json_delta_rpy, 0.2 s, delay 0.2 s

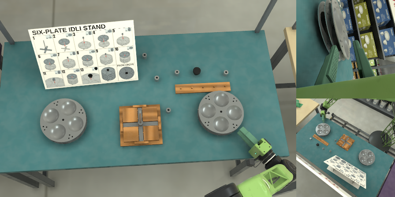R 1065 29 60, -4 100 -5, 0 5 100, 32. Base. Camera 502 -48 1497, 23 27 -93, 79 -62 1

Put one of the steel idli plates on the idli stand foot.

{"arm": {"position": {"x": -0.4, "y": 13.5, "z": -0.6}, "rotation": {"roll": -0.6, "pitch": -0.1, "yaw": 0.5}}}
